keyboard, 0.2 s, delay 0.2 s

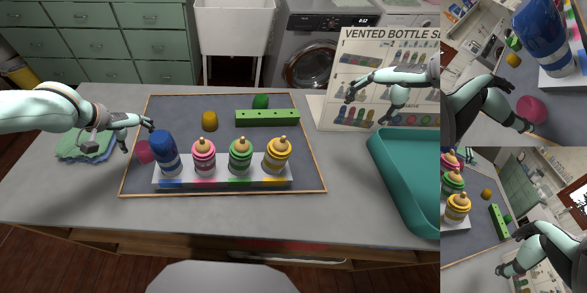R 305 279 299, 0 100 0, -52 0 85, 63, tips 12 2 104, 18 77 105, 3 77 105. L -227 408 320, -1 100 0, -69 0 -72, 73, tips 13 4 104, 18 -82 105, 4 -82 105. Base. Head 3 45. Camera 493, -1 81 59, 100 1 0

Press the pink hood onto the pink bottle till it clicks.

R> x1 L> f22 s1
